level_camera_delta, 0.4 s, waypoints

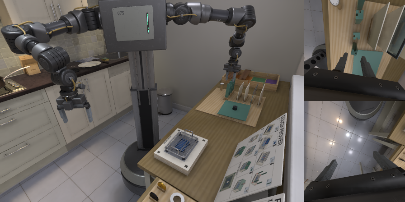R -370 409 623, 0 100 0, 100 0 -3, 110. L 595 483 1211, -1 100 0, 72 1 -69, 40. Base. Camera 1413, -3 47 88, 100 6 0

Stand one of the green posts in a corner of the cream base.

R500501500 L500578502500506499500
